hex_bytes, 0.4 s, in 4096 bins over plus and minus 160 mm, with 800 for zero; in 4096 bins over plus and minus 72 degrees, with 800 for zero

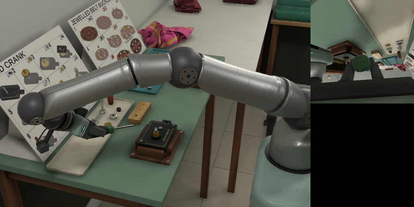R -173 616 881, 51 66 55, -73 0 68, 32. Camera 729, -1 52 86, 100 1 0

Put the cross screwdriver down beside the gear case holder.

A7358F91F5B467F681CB3
